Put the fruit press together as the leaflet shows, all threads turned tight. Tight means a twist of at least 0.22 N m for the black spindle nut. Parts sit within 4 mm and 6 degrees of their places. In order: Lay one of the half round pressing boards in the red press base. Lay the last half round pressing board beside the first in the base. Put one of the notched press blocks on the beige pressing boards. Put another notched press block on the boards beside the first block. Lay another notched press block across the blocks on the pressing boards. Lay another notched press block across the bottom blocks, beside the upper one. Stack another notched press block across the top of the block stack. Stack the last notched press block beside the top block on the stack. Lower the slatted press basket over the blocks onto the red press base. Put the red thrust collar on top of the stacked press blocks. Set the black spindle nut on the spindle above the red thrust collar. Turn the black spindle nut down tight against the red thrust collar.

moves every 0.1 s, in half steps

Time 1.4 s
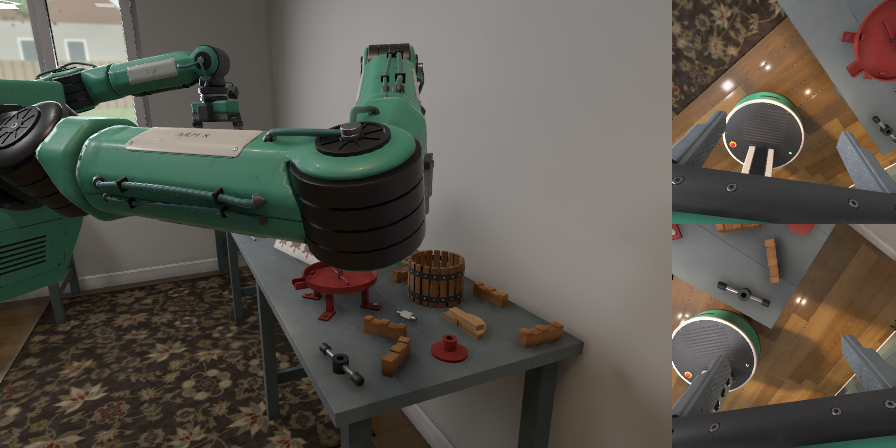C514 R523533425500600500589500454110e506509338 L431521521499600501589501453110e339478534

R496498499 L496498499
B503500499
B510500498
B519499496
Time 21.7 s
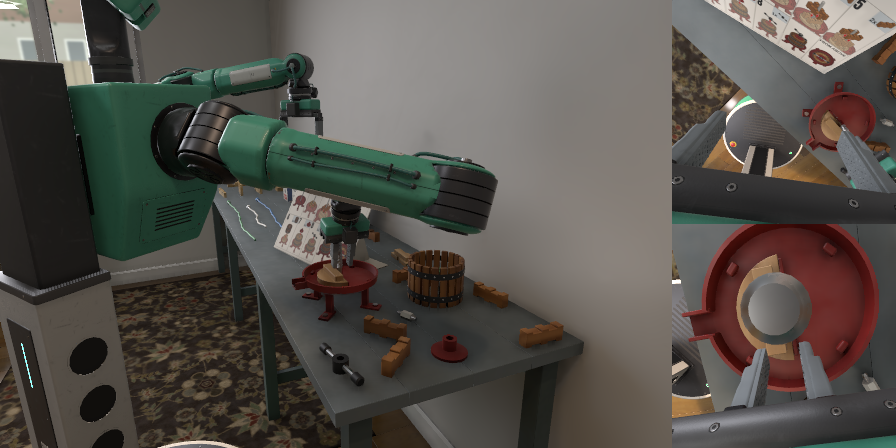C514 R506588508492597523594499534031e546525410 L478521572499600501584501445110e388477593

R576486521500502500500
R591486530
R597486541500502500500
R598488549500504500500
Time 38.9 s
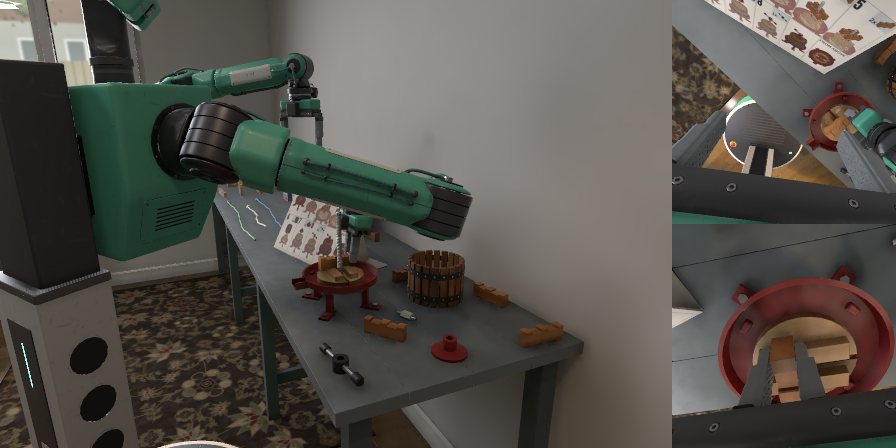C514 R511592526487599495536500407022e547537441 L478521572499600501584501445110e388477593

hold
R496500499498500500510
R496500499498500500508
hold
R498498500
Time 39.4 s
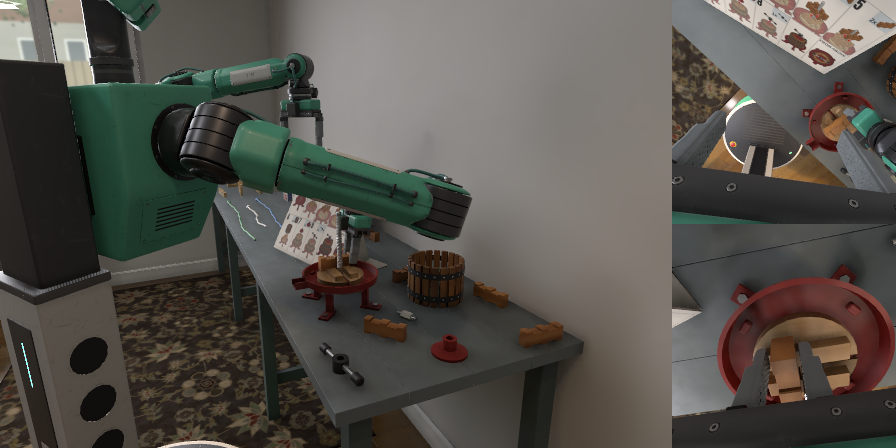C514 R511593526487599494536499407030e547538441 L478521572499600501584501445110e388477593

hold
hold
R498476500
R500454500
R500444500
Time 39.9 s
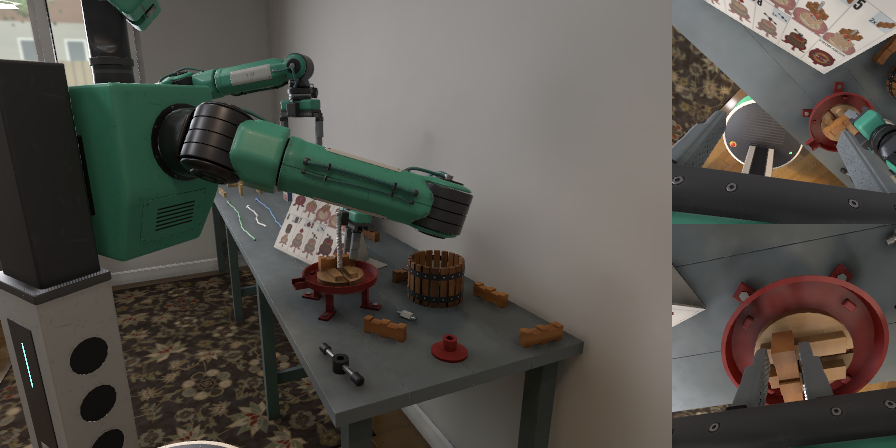C514 R511588526487599494536499407030e547536441 L478521572499600501584501445110e388477593

R502450502
R507466509500498498500
R512486518503498494500
R524500532506496489500
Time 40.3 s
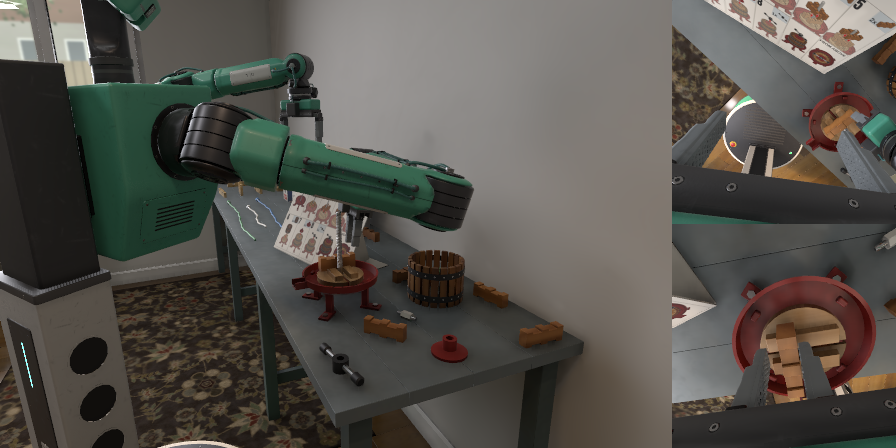C514 R513581528489599495536500407030e548534443 L478521572499600501584501445110e388477593

R538510546506492485500
R554522557509488479500
R568532563512488475500
R574540557514486474500e495506523
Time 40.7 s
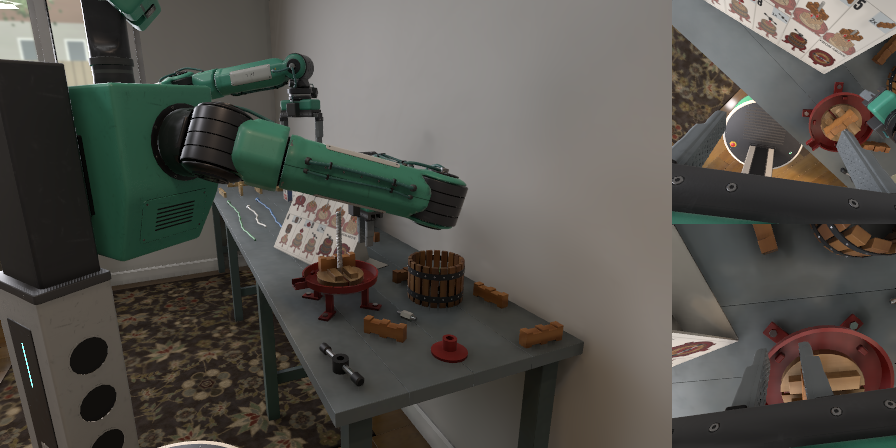C514 R524586540503600501543500410030e547535450 L478521572499600501584501445110e388477593

R578548550514486474500e496504516
R577550540516488474500
R570550531513488478500
R558542521508492485500
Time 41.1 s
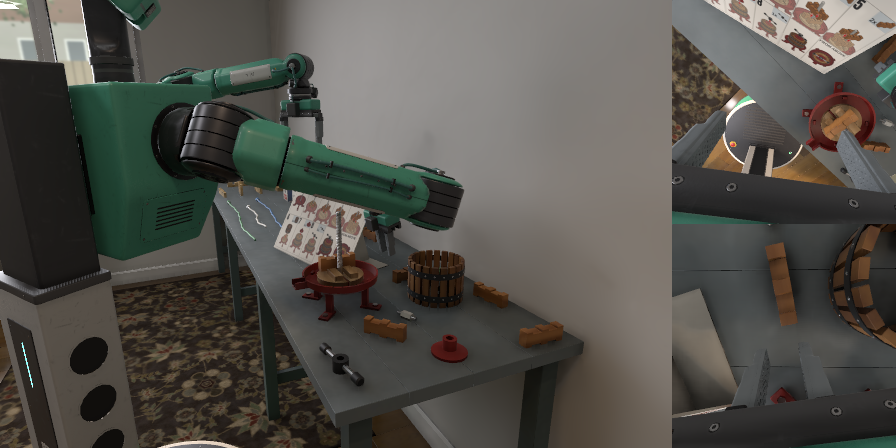C514 R541597549520597511551500414030e546536451 L478521572499600501584501445110e388477593

R541528512
R521512505502500498500
R506502501
hold
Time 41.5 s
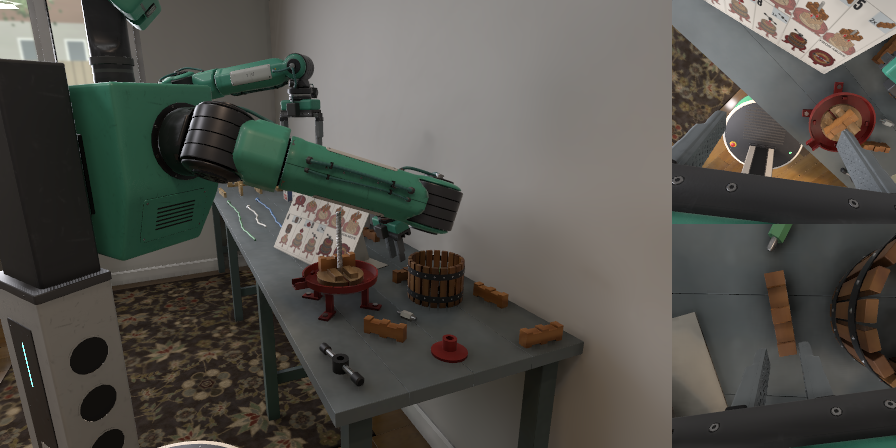C514 R547601550522597513552500415030e546538451 L478521572499600501584501445110e388477593

hold
R500516500502500500515
R502536500
R500550498
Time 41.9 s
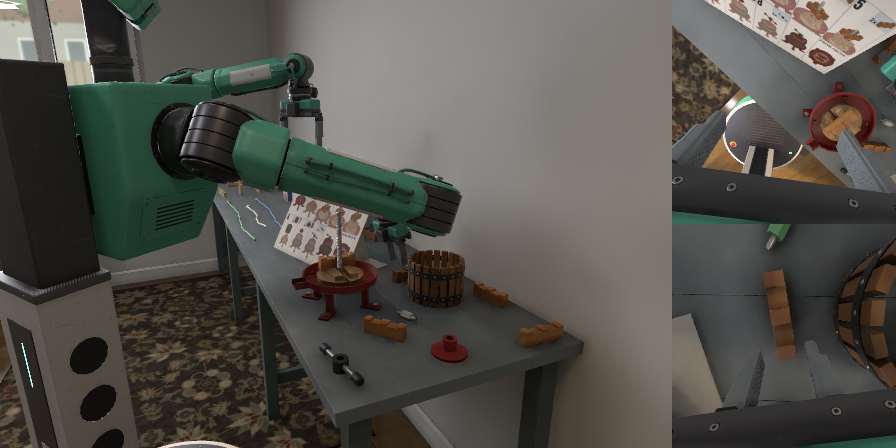C514 R548605550522597514552501415045e545539451 L478521572499600501584501445110e388477593

R498552498
R498544498
R498532500e495510509
R498516500
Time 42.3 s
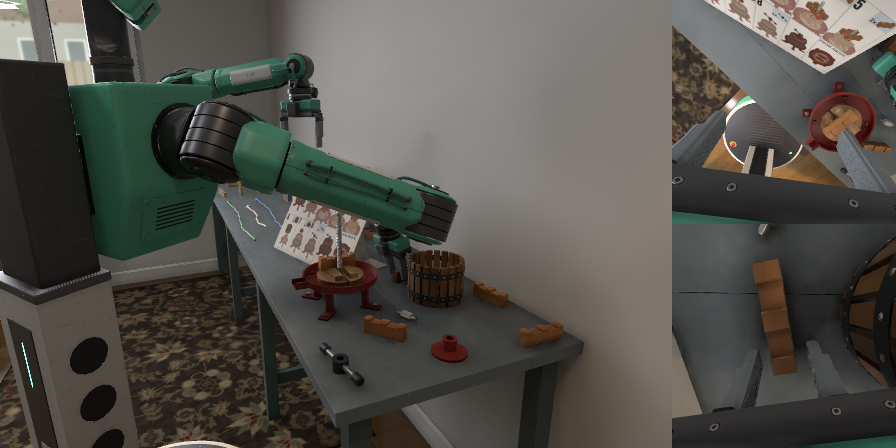C514 R548615550522597514552501415045e544543452 L478521572499600501584501445110e388477593

hold
hold
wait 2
R498498500500500498460
R498498500500500498460
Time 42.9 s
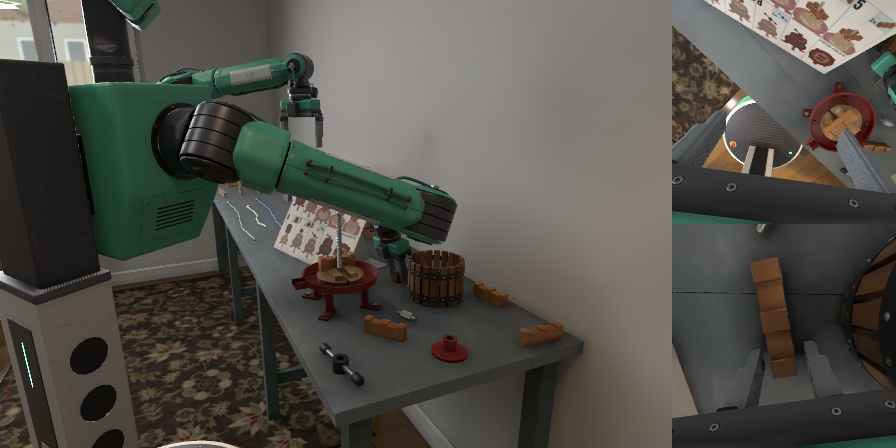C514 R548615550522596514552500415029e544543452 L478521572499600501584501445110e388477593

R496498499500500500460
hold
hold
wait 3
R498474500
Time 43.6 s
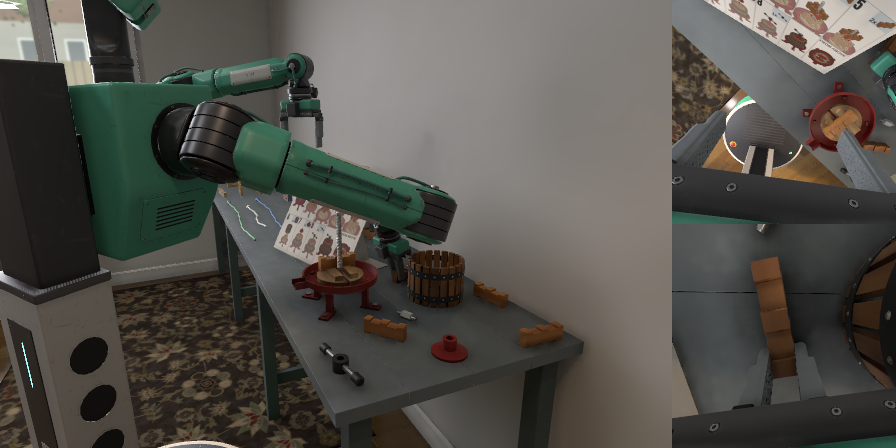C514 R548615550522596514552501415022e544543452 L478521572499600501584501445110e388477593

R498448500
R498422500
R498408500
R498404498e512464500
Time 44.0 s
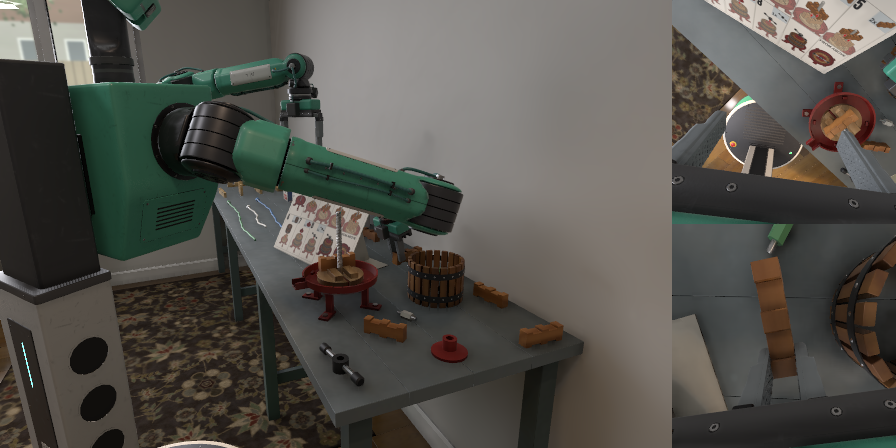C514 R548598550522596514552501415022e546538451 L478521572499600501584501445110e388477593

R495410493e512462498
R487424480500502500500
R479434463500504500500
R470442443500506500500
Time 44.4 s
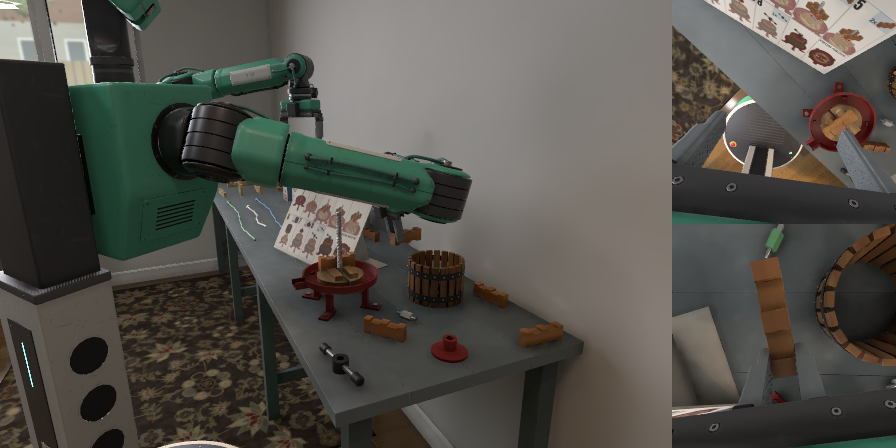C514 R545583545522596514551501414022e548531447 L478521572499600501584501445110e388477593

R462444430500508500500
R453448422498508500500
R447450421498508500500
R443456421498508500500e505476452
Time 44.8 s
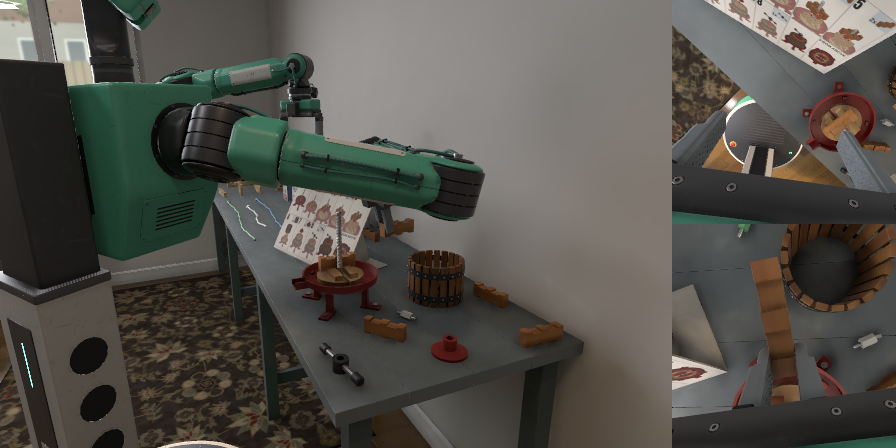C514 R536573530523596513546501411022e550527435 L478521572499600501584501445110e388477593

R439460422500510500500e502476456
R432464423500510502500e500482462
R428468425498508502500e498488471
R428476429498508500500e499492478
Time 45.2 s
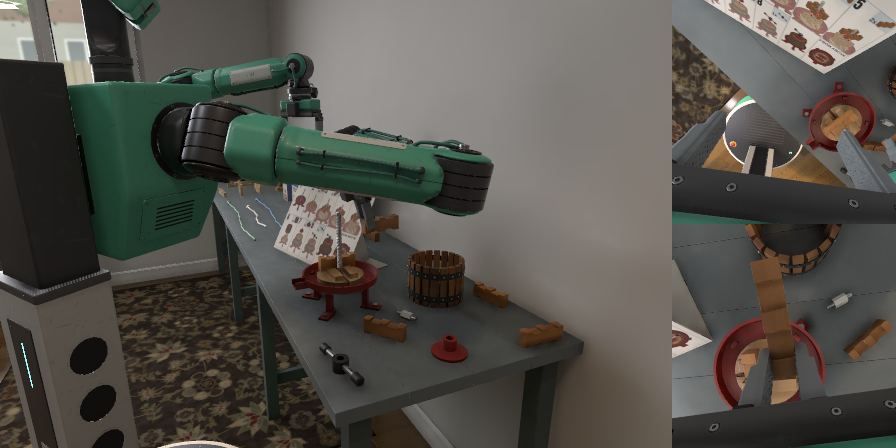C514 R521565512524596511540500408022e550522425 L478521572499600501584501445110e388477593

R430484437498508500500e500496488
R438494452498506502500
R448504470500506502500
R453522491
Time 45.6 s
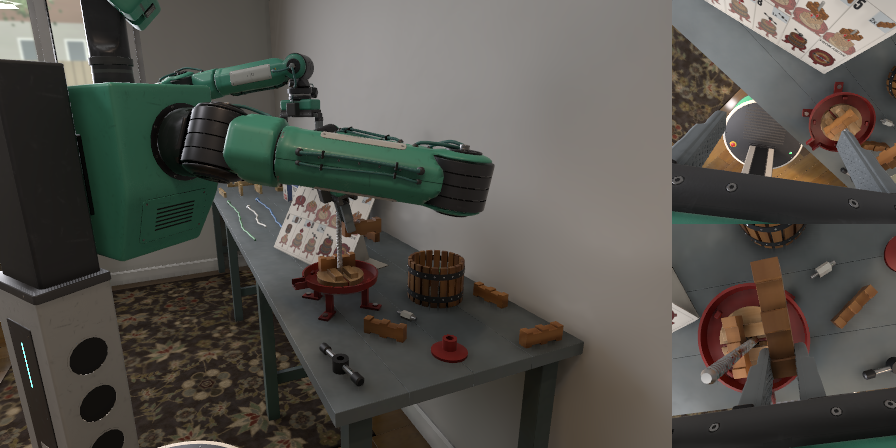C514 R509565503524596510535500406022e550522424 L478521572499600501584501445110e388477593

R457540506
R457552516
R457556520
R465544517500500500500
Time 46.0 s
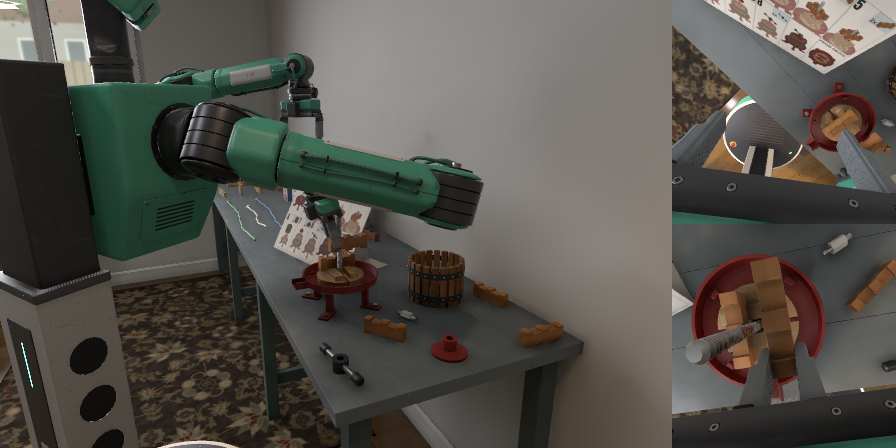C514 R500576507524597509535500406022e549530433 L478521572499600501584501445110e388477593

R476530511
R485514504
hold
hold
hold
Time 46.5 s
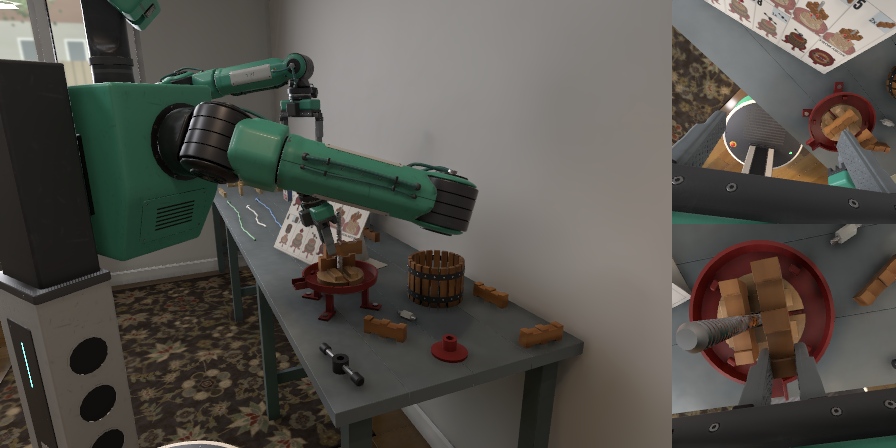C514 R498579508524597509535500406022e548534436 L478521572499600501584501445110e388477593

R497516506
R496534512500502498500
R496542512e494516511
R497540508
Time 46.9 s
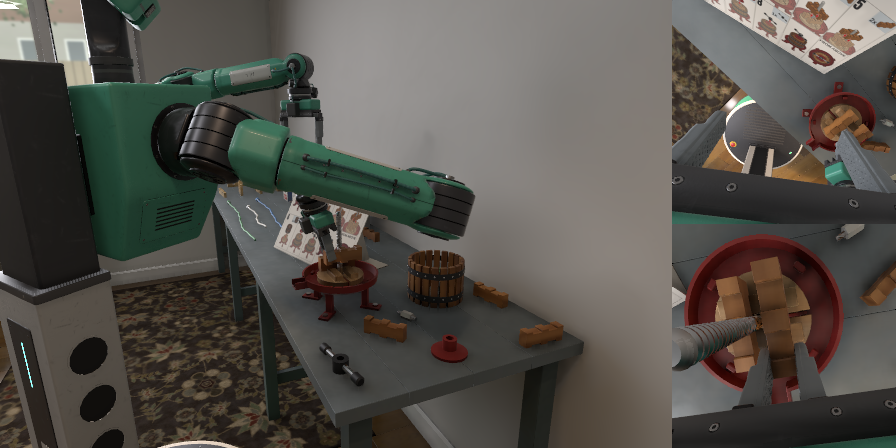C514 R498586510525596509534500406022e547537438 L478521572499600501584501445110e388477593

R498530502
R496522499
R496516499500500498500
R498512500
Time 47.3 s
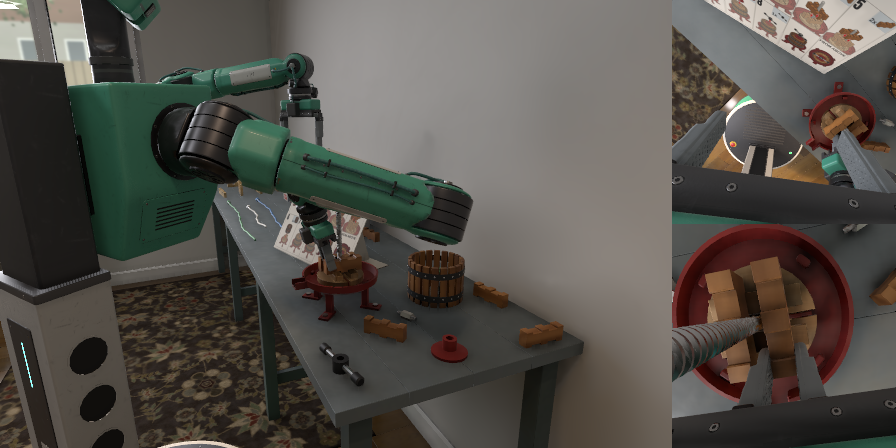C514 R498591510525596509534500406022e546539438 L478521572499600501584501445110e388477593

R498508498
hold
hold
R498500500500500500510
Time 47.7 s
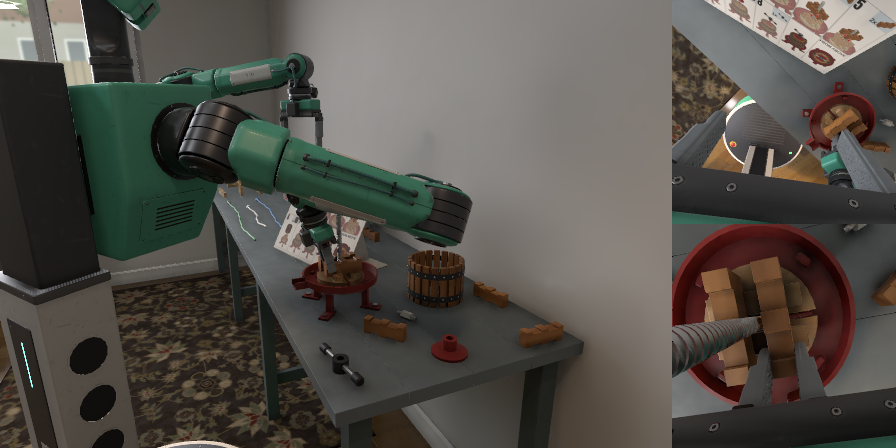C514 R498593510526596509534500406022e546539437 L478521572499600501584501445110e388477593

R498500500500500500508
hold
hold
hold
hold
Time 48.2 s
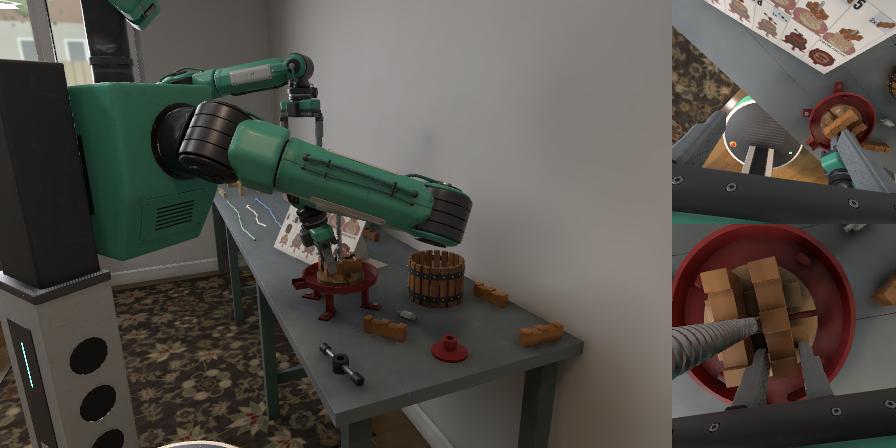C514 R498593510525596509534500406030e546539437 L478521572499600501584501445110e388477593

R496498499500500500471
hold
R498498500
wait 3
R498498500500500500510
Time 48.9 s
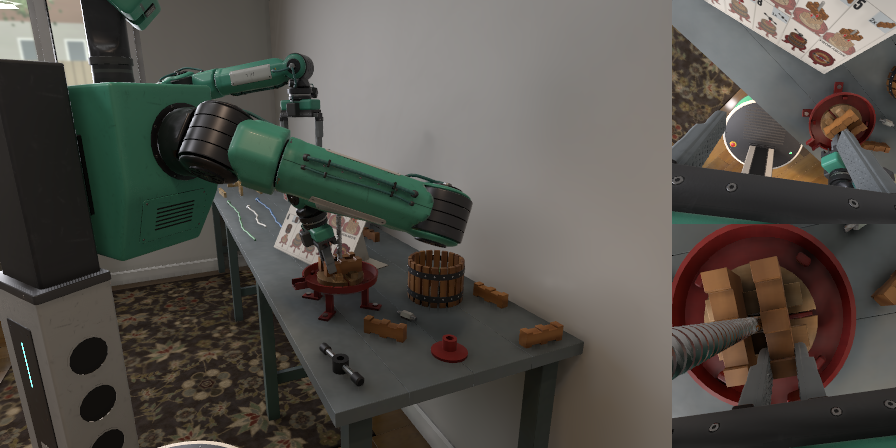C514 R498593510525596509534500406022e546539437 L478521572499600501584501445110e388477593

R498498500500500500508
hold
hold
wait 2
R494474497
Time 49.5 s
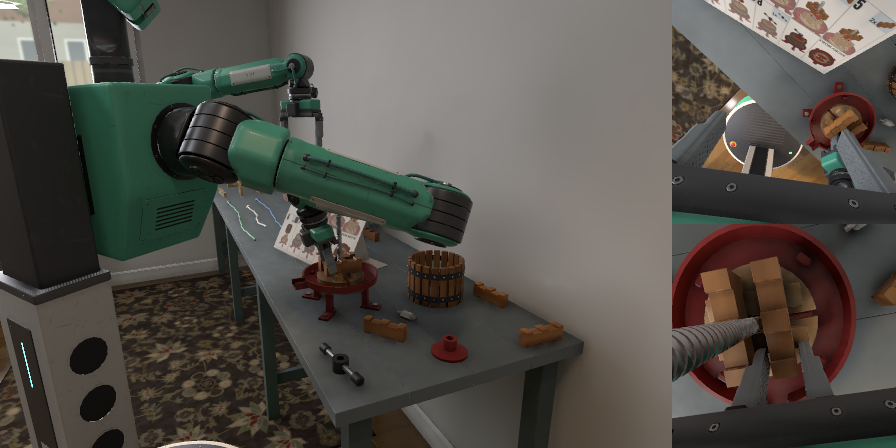C514 R498593510525596509534500406030e546539437 L478521572499600501584501445110e388477593

R492446497
R492428497
R492422497
R503432490e510464501
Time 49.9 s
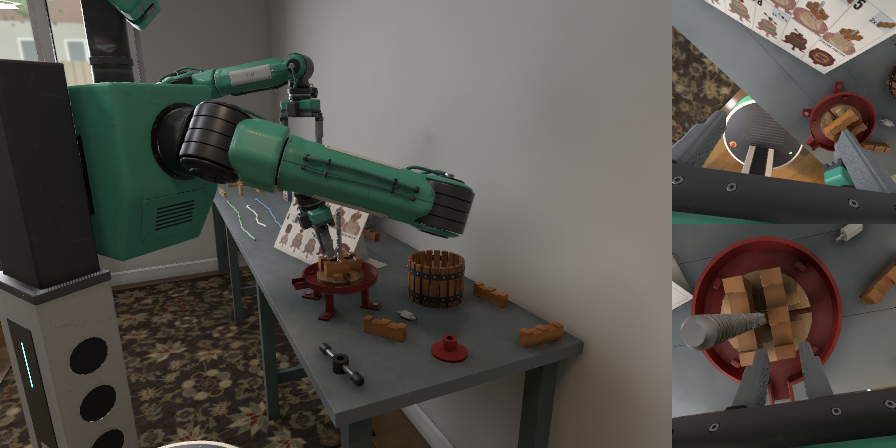C514 R497579510525596509534500406030e548535439 L478521572499600501584501445110e388477593

R519448483
R541474472
R556494462500502500500
R574504452
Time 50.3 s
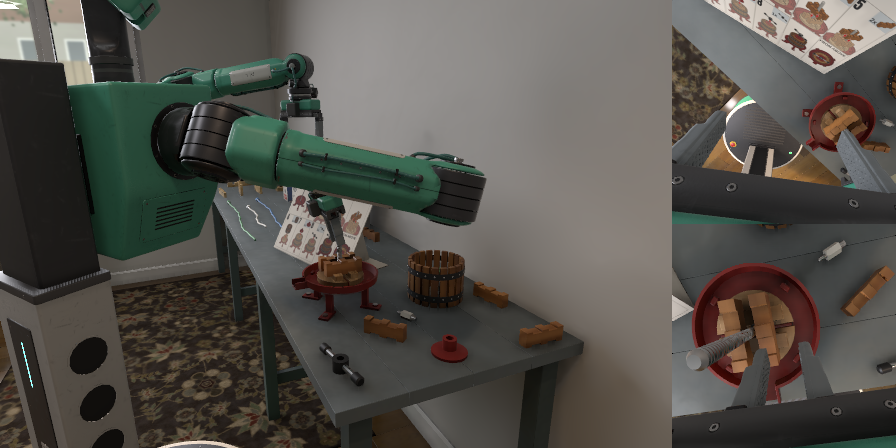C514 R505573504525596509534500406030e549527428 L478521572499600501584501445110e388477593

R586508448
R593510447
R595512447
R597514448
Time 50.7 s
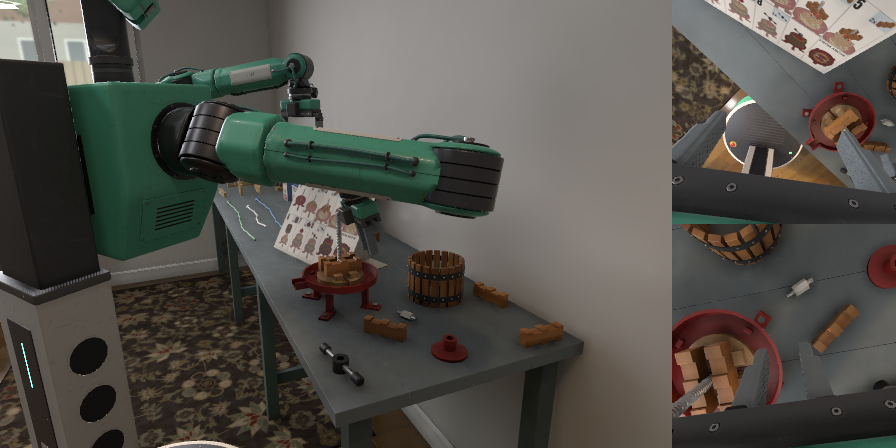C514 R525575493525596509534500406030e545516402 L478521572499600501584501445110e388477593

R596514450500502500500
R594516449
R596516451
R596518453
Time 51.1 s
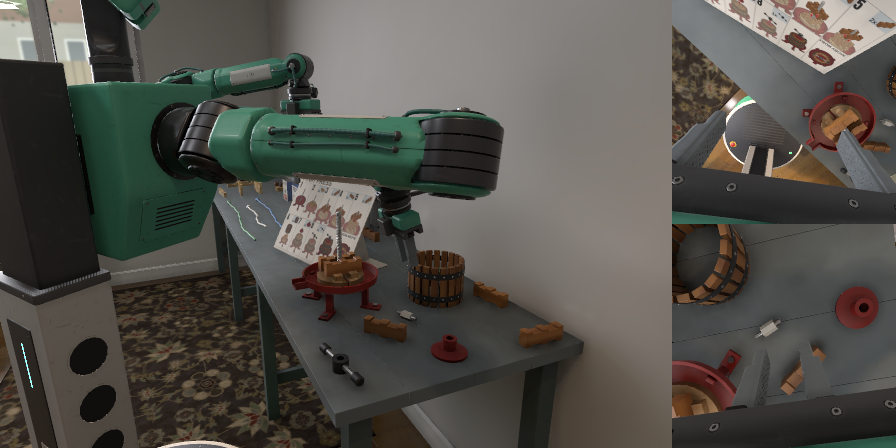C514 R546579482524597509533500406030e538507386 L478521572499600501584501445110e388477593

R597520456
R597522456498502500500
R597522458
R597524460
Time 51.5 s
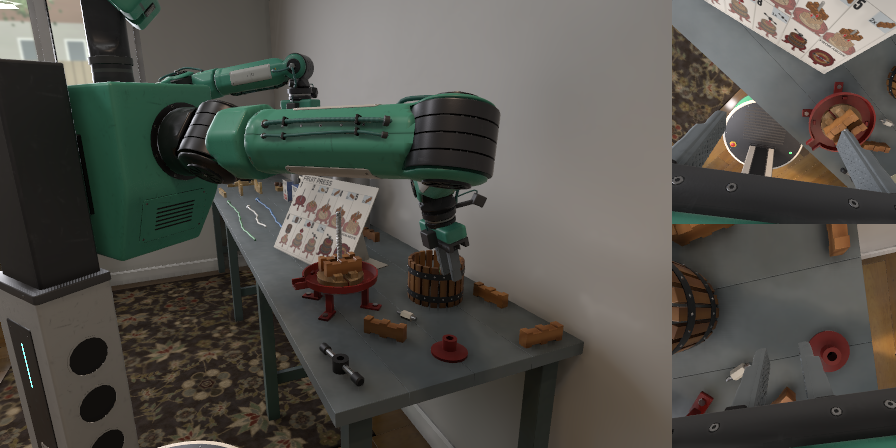C514 R568584472524597508532500405030e535503381 L478521572499600501584501445110e388477593

R597526460500502498500
R599526462
R596528466
R591536471
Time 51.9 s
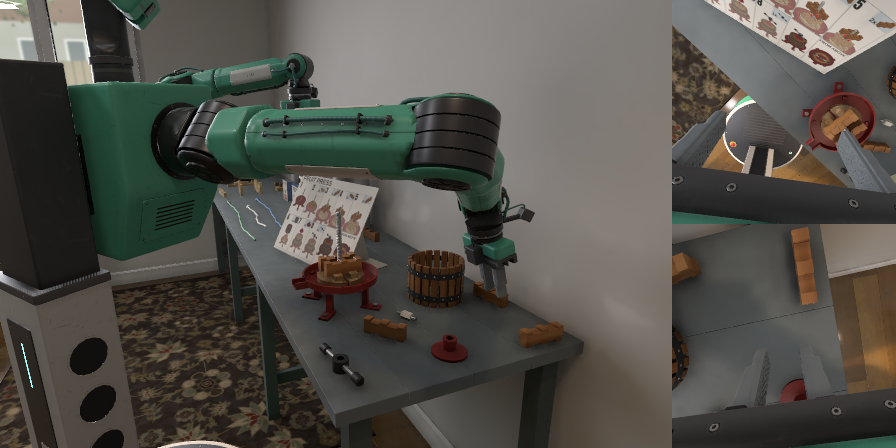C514 R589591464524597508531500405030e536504382 L478521572499600501584501445110e388477593

R580542475
R563540483
R542532490
R519516497
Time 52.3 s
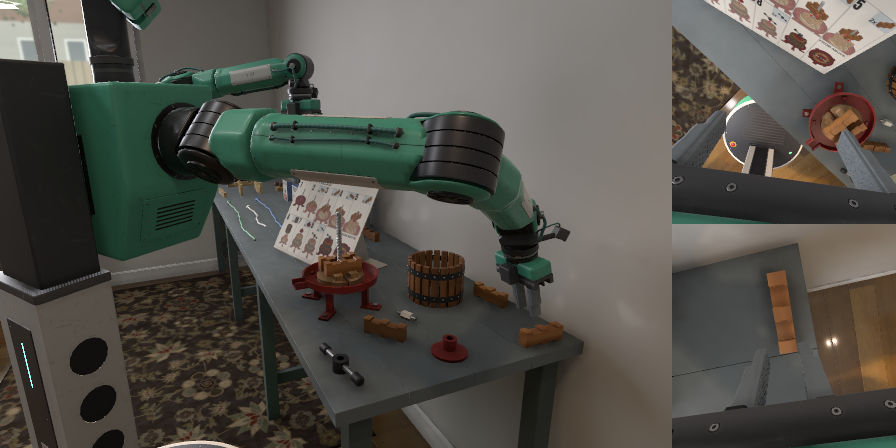C514 R603599460524597508531500405030e539509387 L478521572499600501584501445110e388477593

R504502499
hold
hold
hold
hold
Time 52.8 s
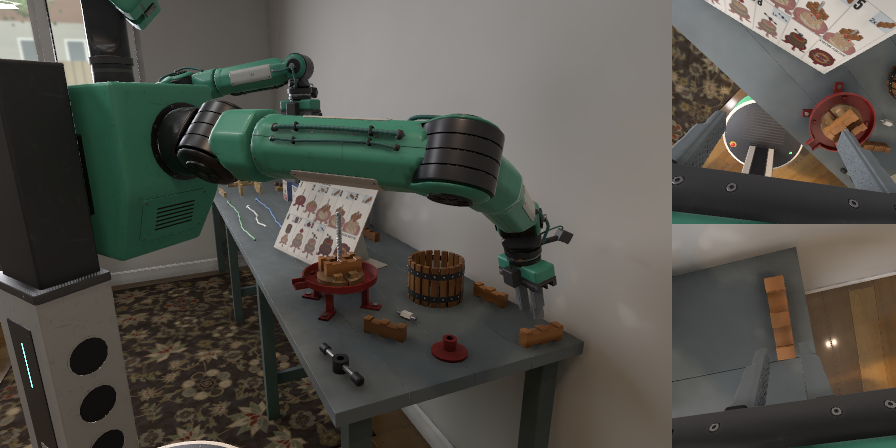C514 R605600460525597508531500405030e539509388 L478521572499600501584501445110e388477593

R494516499500502502514
R490534499
R490548499
R492550497
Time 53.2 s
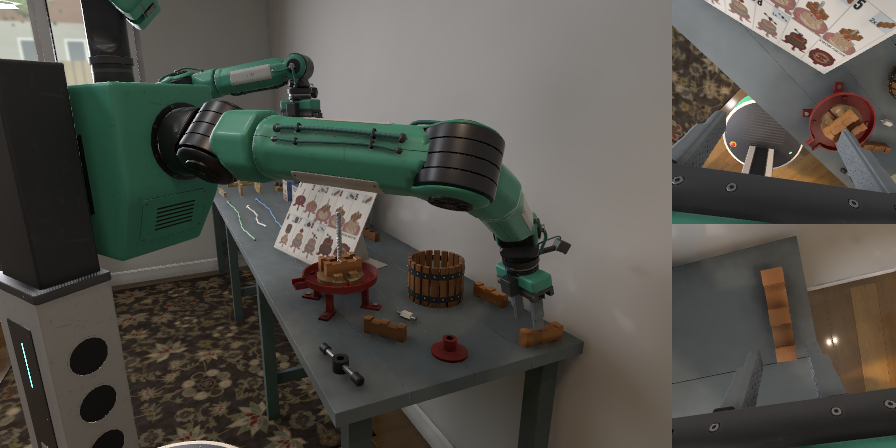C514 R604607459524597508531500405044e540511389 L478521572499600501584501445110e388477593

R494542499500502500500
R496532499
R498516500
hold
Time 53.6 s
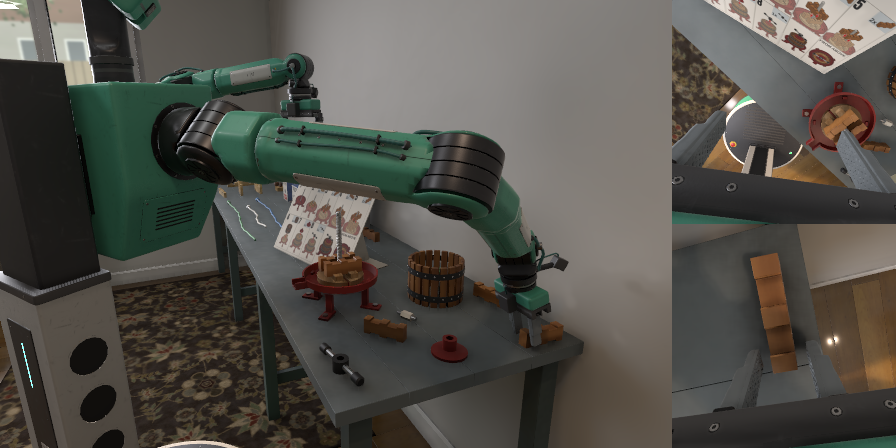C514 R604614459524597507530500405044e541515392 L478521572499600501584501445110e388477593

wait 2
R498496500500500500460
R498496500500500500460
R496498499500500500460
R496498499
hold
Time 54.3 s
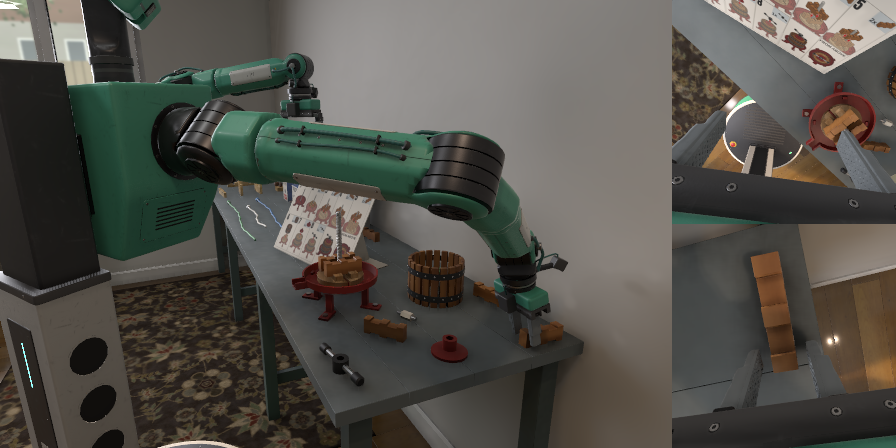C514 R603615459524597507530500405042e541515392 L478521572499600501584501445110e388477593

R498496500500500500460
hold
hold
hold
hold
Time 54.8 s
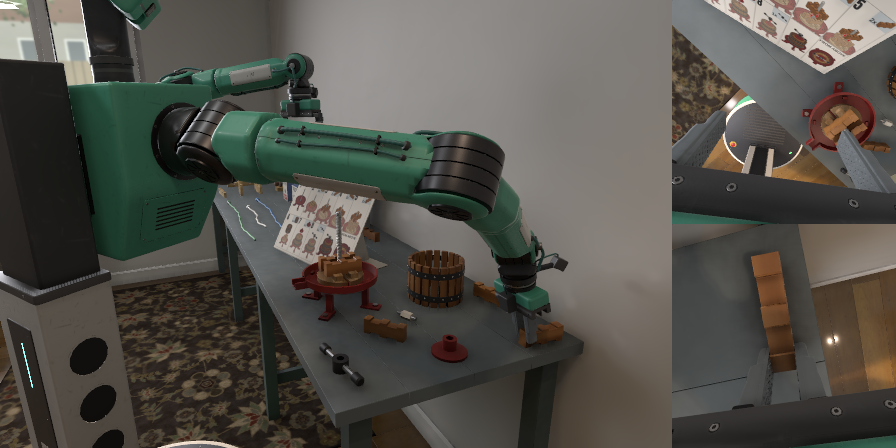C514 R603615459523597507530500405022e541515392 L478521572499600501584501445110e388477593

R498472500500492500500
R498446500500482500500
R494418501500474500500
R489402506500470498500
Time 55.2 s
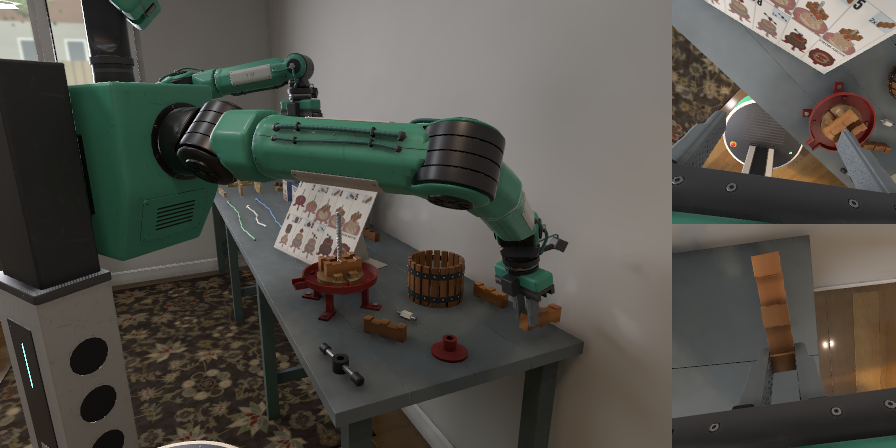C514 R603602460522597510543500410022e539510388 L478521572499600501584501445110e388477593

R472398514500470500500
R454402524500472500500
R437414531500474500500
R424424535500478500500
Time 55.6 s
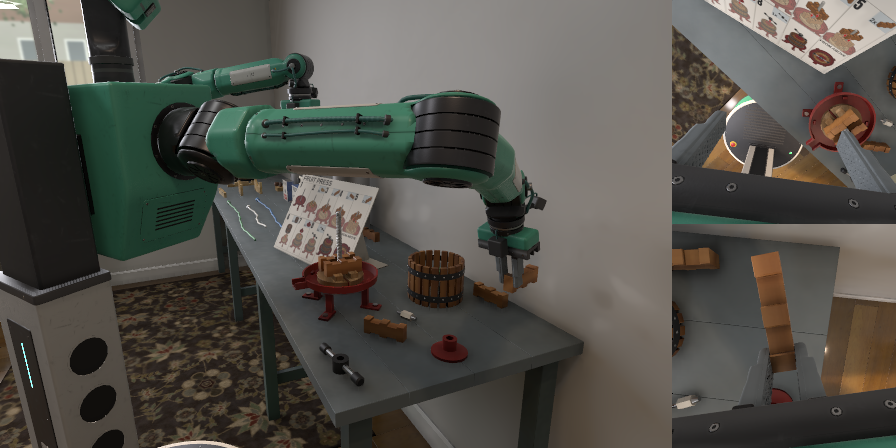C514 R592583465520597515561499421022e536502382 L478521572499600501584501445110e388477593

R418428536500482500500
R418430536502482500500
R418432538502480500500
R417432540500480502500
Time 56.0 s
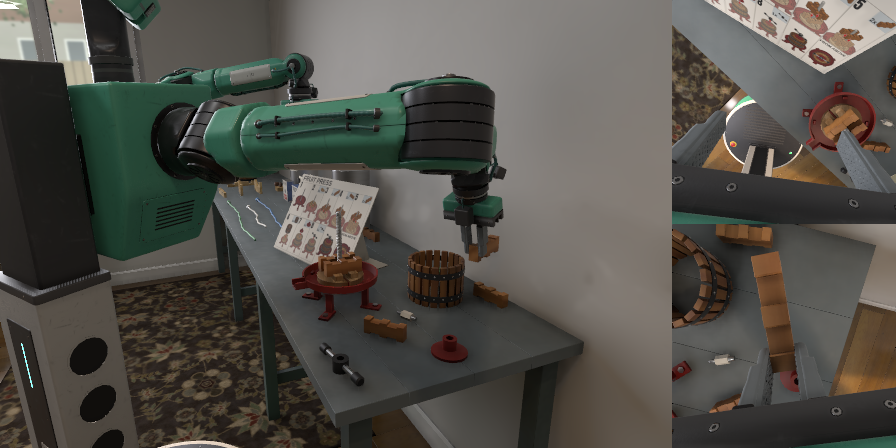C514 R575568474518597518571499430022e533498378 L478521572499600501584501445110e388477593

R415436542500482502500
R413440542500482500500
R409446543500480500500
R408450545502480500500
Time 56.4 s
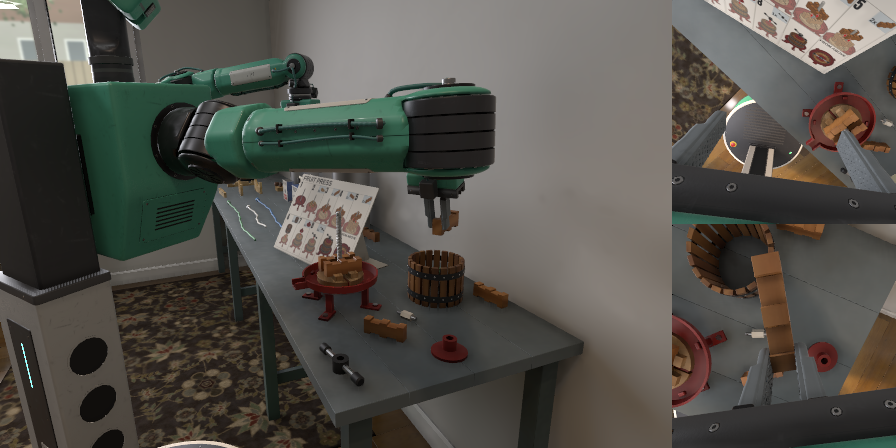C514 R556556483515597520581499441022e534500380 L478521572499600501584501445110e388477593

R406456545502480500500
R402460546500478500500
R402466546500478502500
R400472548500480502500
